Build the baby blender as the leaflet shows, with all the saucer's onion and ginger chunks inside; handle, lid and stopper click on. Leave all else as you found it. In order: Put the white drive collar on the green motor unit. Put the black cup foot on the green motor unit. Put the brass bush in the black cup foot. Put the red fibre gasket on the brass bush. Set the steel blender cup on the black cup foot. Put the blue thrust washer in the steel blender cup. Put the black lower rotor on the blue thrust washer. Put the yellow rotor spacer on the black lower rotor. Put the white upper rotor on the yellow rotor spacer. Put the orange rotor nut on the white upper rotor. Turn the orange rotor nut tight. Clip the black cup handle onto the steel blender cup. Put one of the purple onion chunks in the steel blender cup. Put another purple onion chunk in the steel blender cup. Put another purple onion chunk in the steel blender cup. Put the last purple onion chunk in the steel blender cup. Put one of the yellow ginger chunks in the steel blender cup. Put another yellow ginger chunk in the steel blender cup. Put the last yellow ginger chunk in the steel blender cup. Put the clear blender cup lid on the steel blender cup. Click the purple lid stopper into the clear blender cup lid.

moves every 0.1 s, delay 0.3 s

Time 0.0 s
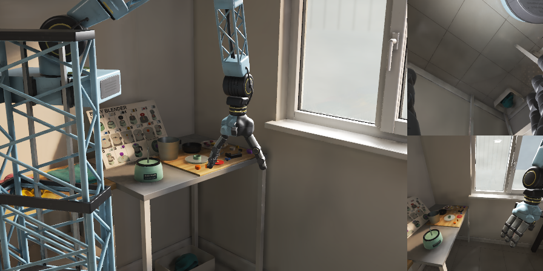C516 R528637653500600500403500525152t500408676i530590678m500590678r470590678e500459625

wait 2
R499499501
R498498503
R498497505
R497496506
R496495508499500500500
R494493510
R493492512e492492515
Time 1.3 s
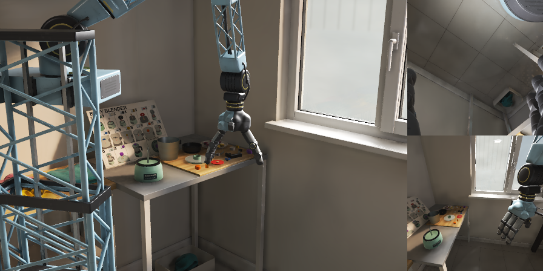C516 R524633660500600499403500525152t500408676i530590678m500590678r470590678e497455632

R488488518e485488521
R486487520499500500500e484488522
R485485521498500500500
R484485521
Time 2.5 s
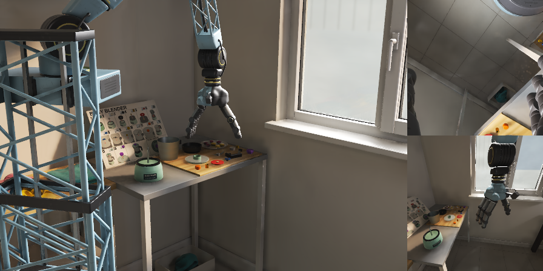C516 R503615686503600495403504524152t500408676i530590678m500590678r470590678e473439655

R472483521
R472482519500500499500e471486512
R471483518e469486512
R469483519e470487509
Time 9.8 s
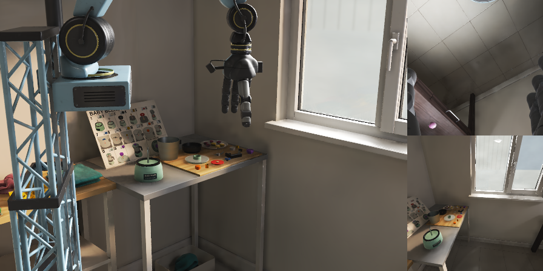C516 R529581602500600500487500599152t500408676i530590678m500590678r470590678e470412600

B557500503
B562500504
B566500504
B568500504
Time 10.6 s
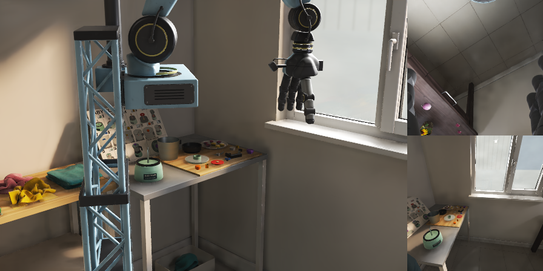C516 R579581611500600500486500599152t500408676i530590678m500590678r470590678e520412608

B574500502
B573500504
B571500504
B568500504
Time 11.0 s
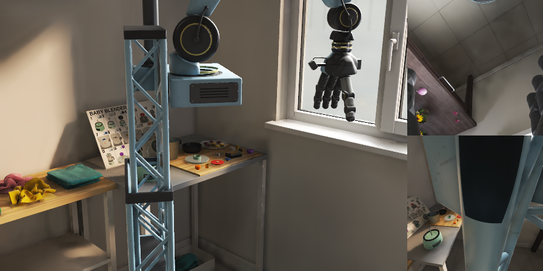C516 R614581618500600500484500599152t500408676i530590678m500590678r470590678e551412614

B565500504
B562500504
B557500504
B552500503
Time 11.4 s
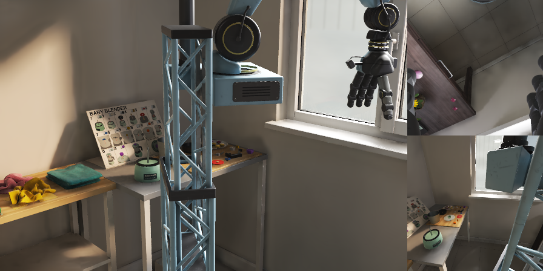C516 R642581624500600500483500599152t500408676i530590678m500590678r470590678e580412619

B547500502
B541500502
B534500502
B527500502
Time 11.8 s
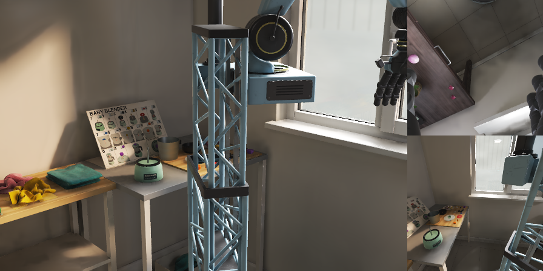C516 R664581629500600500483500598152t500408676i530590678m500590678r470590678e602412624

B520500502
B513500501
B507500500
B502500501
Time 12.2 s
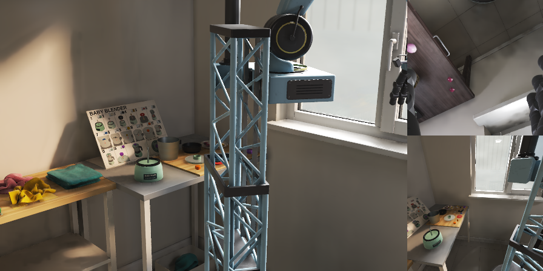C516 R673581632500600500482500598152t500408676i530590678m500590678r470590678e614412626

B501500505
B502500511
B504500517
B506500522
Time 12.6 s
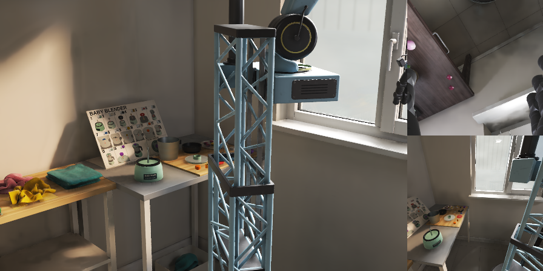C516 R675581633500600500481500598152t500408676i530590678m500590678r470590678e616412627

R500500501 B507501528
B508501533
B509501537
B510501542
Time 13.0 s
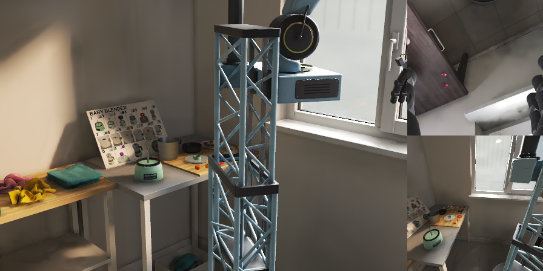C516 R676581641500600500475500597152t500408676i530590678m500590678r470590678e618412632

B511501547
B513501551
B514501554
R500500501 B514501559
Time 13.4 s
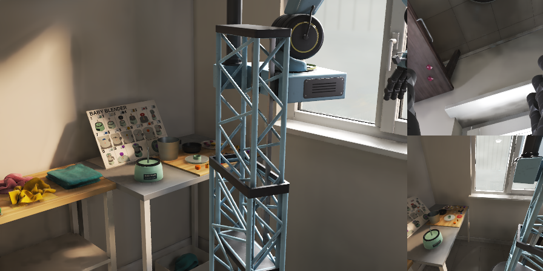C516 R677581658500600500463500593152t500408676i530590678m500590678r470590678e620412641

B515501563
B516501566
B517501569
B518502572
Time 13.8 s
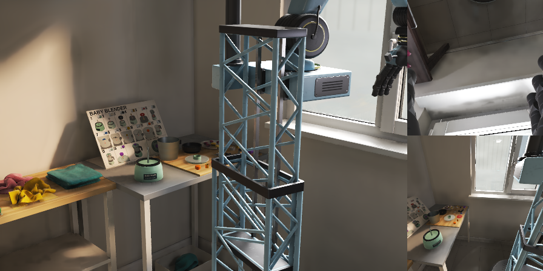C516 R674581681500600500448500585152t500408676i530590678m500590678r470590678e621412655

B518502575
B519502576
B519502577
B520502579
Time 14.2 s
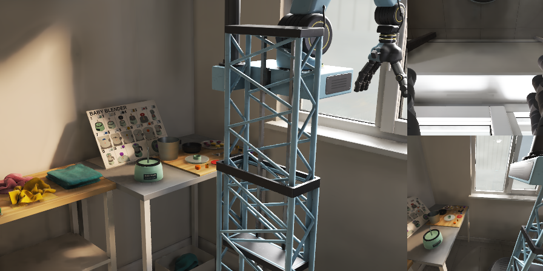C516 R664581712500600500429500570152t500408676i530590678m500590678r470590678e620412671

B520502580
B520502582
B520502582
B520502583
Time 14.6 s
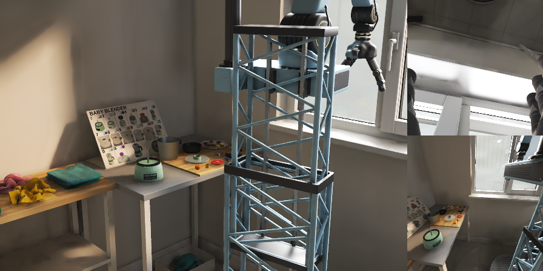C516 R650581736500600500416500554152t500408676i530590678m500590678r470590678e614412689

B520502582
B520502582
B519502581
B519502580
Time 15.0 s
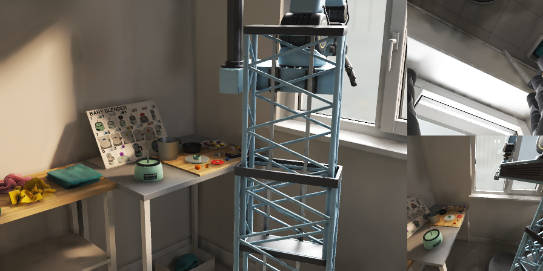C516 R624581762500600500404500529152t500408676i530590678m500590678r470590678e604412705

B519502578
B519502576
B518502574
B517502572
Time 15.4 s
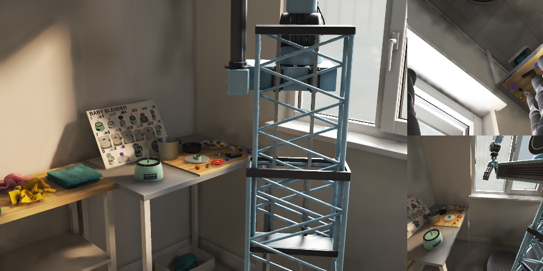C516 R600581777500600500400500508152t500408676i530590678m500590678r470590678e590412718

B516502569
B516502566
B515502563
B514502559
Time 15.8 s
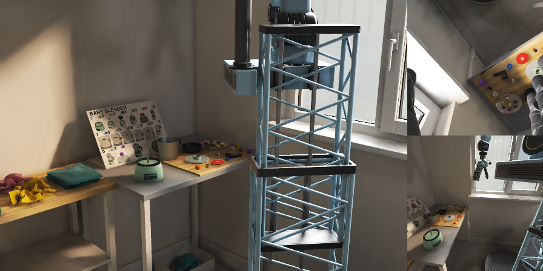C516 R573581786500600500401500486152t500408676i530590678m500590678r470590678e576412727

B513502555
B512502551
B511502546
B510502542
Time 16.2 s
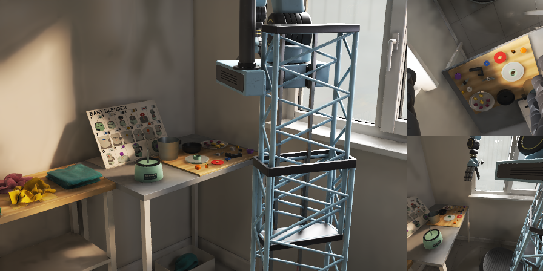C516 R549581789500600500405500469152t500408676i530590678m500590678r470590678e562412732

B509502537
R501500500 B507502533
B506502528
B505502524
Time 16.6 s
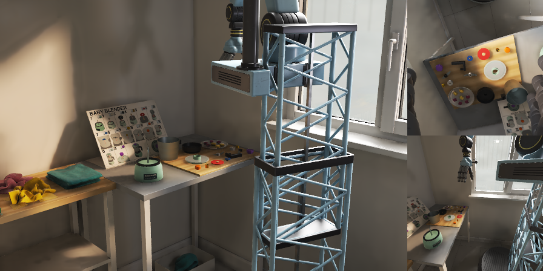C516 R532581789500600500410500457152t500408676i530590678m500590678r470590678e552412734

B504502518
R501500500 B503502513
B501502508
hold
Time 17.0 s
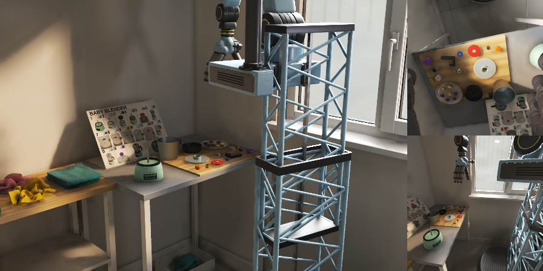C516 R522581788500600500413500450152t500408676i530590678m500590678r470590678e547412734

hold
hold
hold
hold
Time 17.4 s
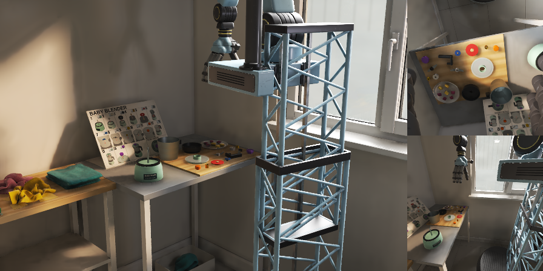C516 R522581788500600500413500450152t500408676i530590678m500590678r470590678e546412734

hold
B500500500
Ri500505498r500505498
Ri500516492r500516492
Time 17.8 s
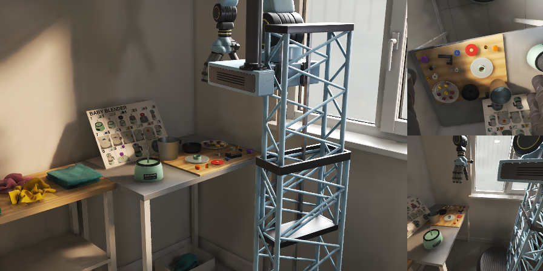C516 R521581788500600500414500450152t500408676i530590678m500590678r470590678e546412734

Ri500522488r500522488
Ri500523486r500523486
Ri500516489r500516489
Ri500513490r500513490
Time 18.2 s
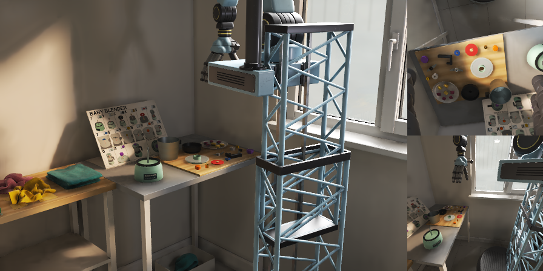C516 R521581788500600500414500450152t500408676i530607670m500590678r470607670e546412734

Ri500509493r500509493
hold
Rt500502500m500499500
R501500504t500505500m500495500
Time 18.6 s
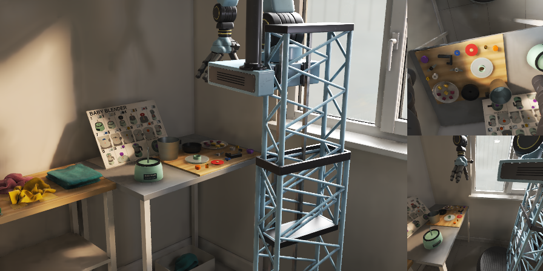C516 R521581788500600500414500450152t500407676i530622659m500590678r470622659e546412734

R502500508500501500500t500508500m500492500
R503500517500502500500t500510500m500490500
R505500526500503500500t500510500m500490500
R506500536500504500500t500509499m500490499
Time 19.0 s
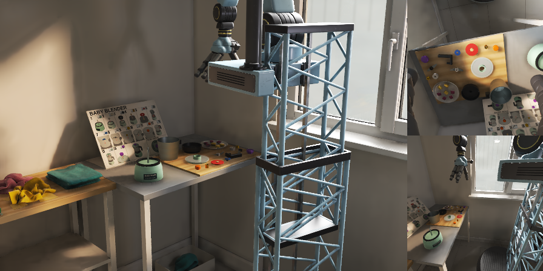C516 R522581789500600500413500450149t500412676i530625657m500585679r470625657e546412735

R508500543500504500500t500507499m500490499
R509500548500505500500t500506500m500490500
R509501550500505500500t500506500m500489500
R509501550501505500500t500507500m500489500
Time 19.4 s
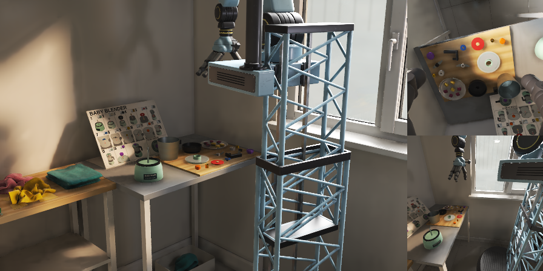C516 R524581803500600500411500455125t500423676i530625657m500572678r470625657e547416743

R509500550501505500500t500508500m500488500
R509499550501505500500t500508500m500489500
R510500550501505500500t500508500m500488500
R510501550501505500500t500509500m500488500
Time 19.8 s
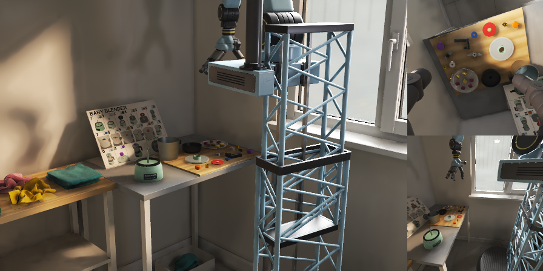C516 R528581825500600499408500462105t500430676i530625657m500559678r470625657e548422754

R509500550501505500500t500509500m500488500
R509500549501505500500t500510500m500488500e497521525
R509500547501505500500t500510500m500488500
R506500540501504500500t500509500m500489500
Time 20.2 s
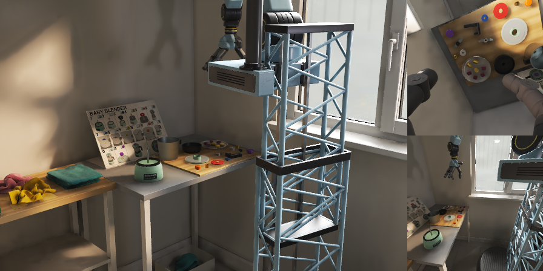C516 R532581846500600499405500469082t500439676i530625657m500545678r470625657e549430766

R506500532501504500500t500509500m500495500
R504500522t500510500m500495500
R502500513t500511500
R501500506t500512500m500498500
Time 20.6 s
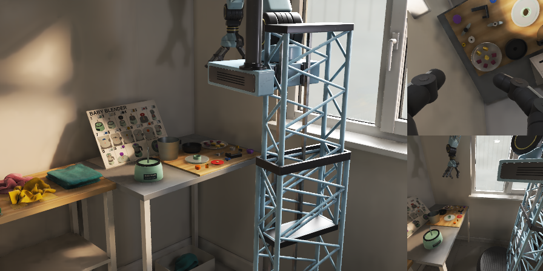C516 R535581865500600500403500476058t500451676i530625657m500532678r470625657e548439775

Rt500512499
R500500500500501500500t500502499m500496499
Rt500501500m500499500
Rt500503500m500501500
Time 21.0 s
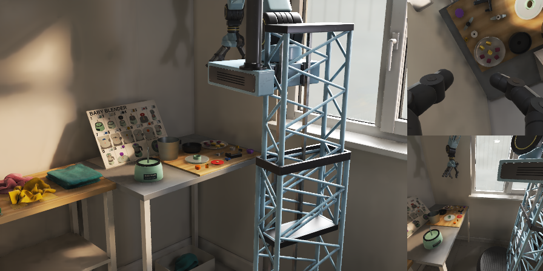C516 R536581867500600500403500476043t500463676i530625657m500530678r470625657e549441777

Rt500503500m500498500
Rt500501500m500501500
R500501500t500503500
R500504500e499504499
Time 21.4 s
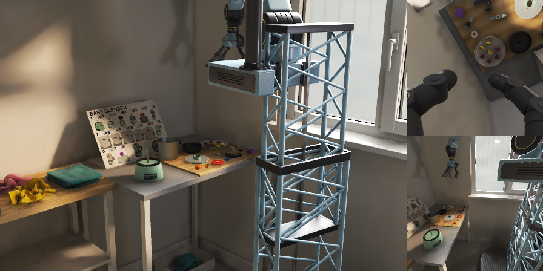C516 R536581867500600500403500477040t500465676i530625657m500528678r470625657e549441777

R500508500e499508499
R500511499e500511499
R500513500e500514499
R501517500e500518499
R500520500e500521500
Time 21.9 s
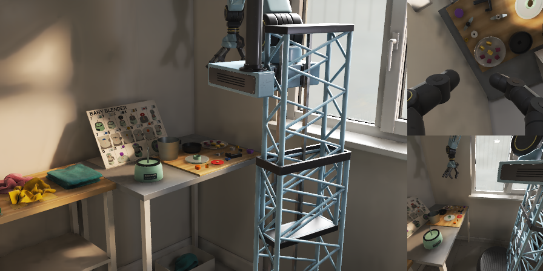C516 R536583867500600500403500477039t500467676i530625657m500530678r470625657e548444777

R500523500e500522501
R500526500e500523502
R500526500e500523502
R500522500e500521500
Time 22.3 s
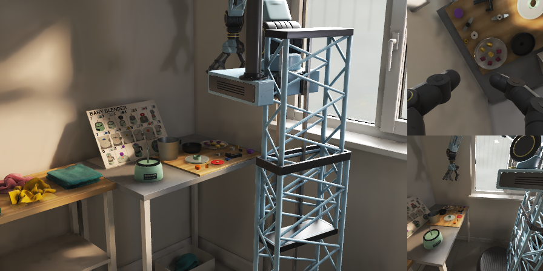C516 R536591867500600500403500477038t500468676i530625657m500530678r470625657e548452777

R500519500e500520499
R500521499e500521500
R500522500e500521500
R500520500e500520500
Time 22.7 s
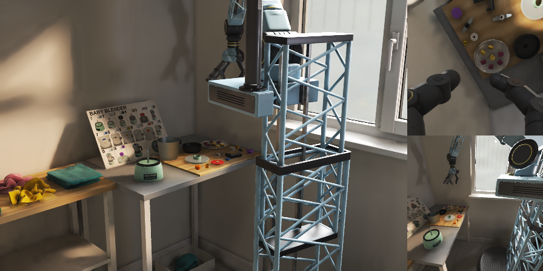C516 R536602867500600500403500477038t500468676i530625657m500530678r470625657e548462777

R500518500e500519499
R500520499e500520499
R500522500e500522500
R500522500e500521500
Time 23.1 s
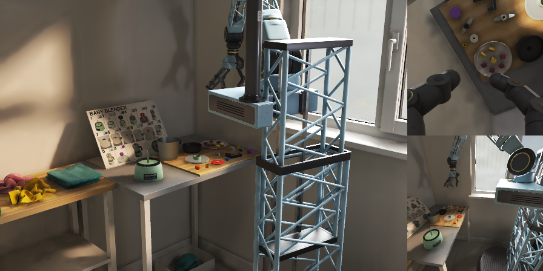C516 R536611867500600500403500477038t500468676i530625657m500530678r470625657e548471777

R500520500e500520500
R500519500e500519499
R500519500e500520499
R500521500e500521500
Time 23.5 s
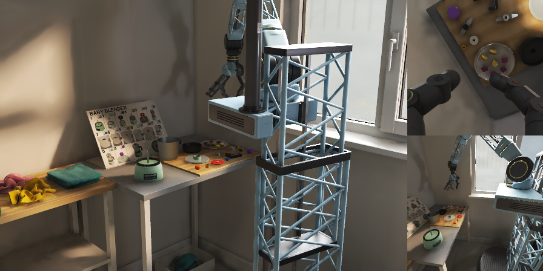C516 R536621867500600500403500477038t500468676i530625657m500530678r470625657e548480777

R500522500e500521500
R500521500e500521500
R500520500e501520499
R500519500e501520499
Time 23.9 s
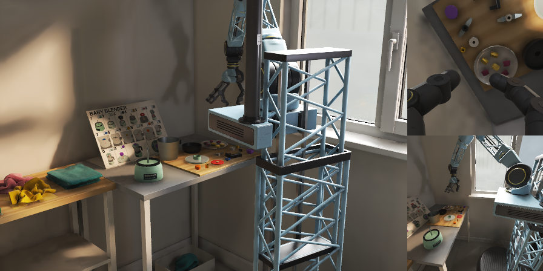C516 R536630867500600500403500477038t500468676i530625657m500530678r470625657e548488777

R500520500e500520499
R500521500e500521500
R500521500e500521500
R500520500e500520499
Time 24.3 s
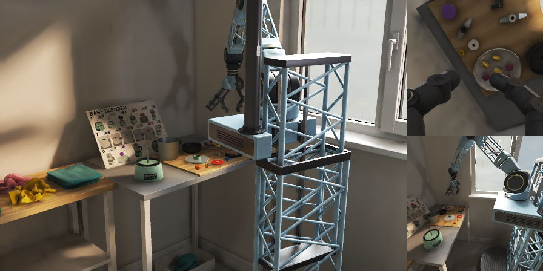C516 R536637867500600500403500477038t500468676i530625657m500530678r470625657e548497777

R500521500e500520500
R500520499e500520500
R500521500e500520500
R500519500e500520499
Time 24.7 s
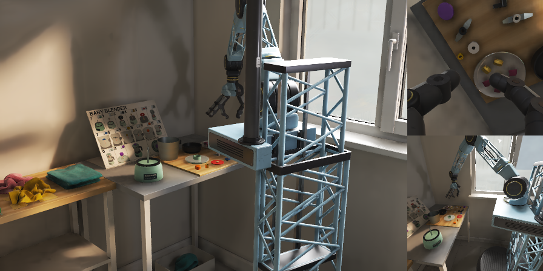C516 R536647867500600500403500477038t500468676i530625657m500530678r470625657e548506777

R500520500e500520499
R500520500e500520499
R500521500e500521500
R500522500e500521500
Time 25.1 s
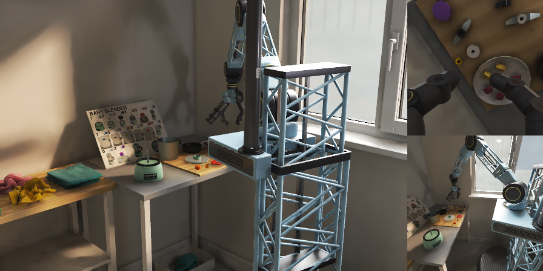C516 R536656867500600500403500477038t500468676i530625657m500530678r470625657e548515777

R500521500e500521500
R500520500e500520499
R500520500e500520499
R500520500e500520499
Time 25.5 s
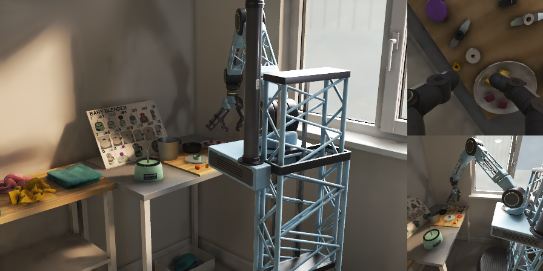C516 R536665867500600500403500477038t500468676i530625657m500530678r470625657e548524777

R500520500e500520499
R500518500e500519499
R500516500e501518498
R500513500e501515498
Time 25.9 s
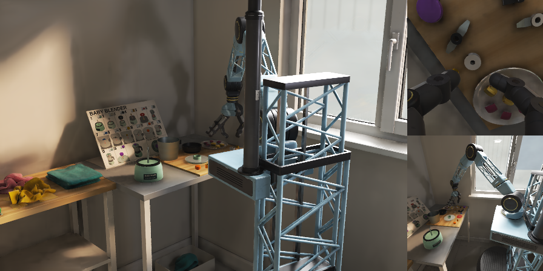C516 R536673867500600500403500477038t500468676i530625657m500530678r470625657e548533777

R501509499e500511498
R500505500e500506499
R500503500
hold
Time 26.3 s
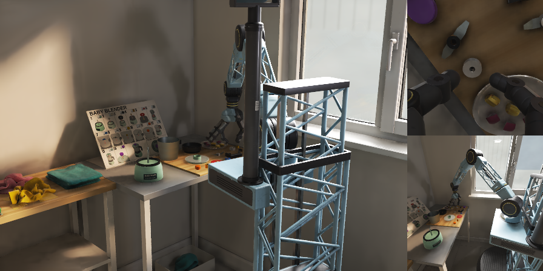C516 R536679867500600500403500477038t500468676i530625657m500530678r470625657e548539776

hold
hold
R501504501
R502508502
